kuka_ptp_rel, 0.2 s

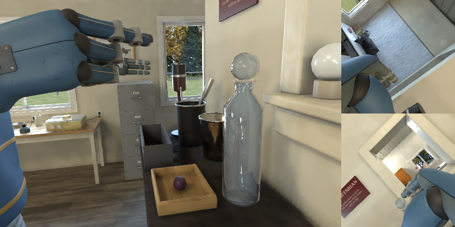R joints 141 97 59 107 -49 -20 36, 667 -514 410, 50 86 -10, 85 -46 28, 110, tips 26 -18 196, 27 167 197, 10 70 120, -19 65 107. L joints 147 69 45 125 23 40 -5, 746 319 391, 71 -70 -9, -70 -71 0, 154, tips 26 17 196, 37 -167 199, 7 -168 200, -22 -169 194. Torso joints 430. Camera 721 -974 389, 16 96 -22, 98 -17 -4

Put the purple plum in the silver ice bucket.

R: PTP_REL {A1 0.05, A2 -0.42, A3 -0.22, A4 0.21, A5 0.28, A6 0.92, A7 -0.22}
R: GRIP(110.0)
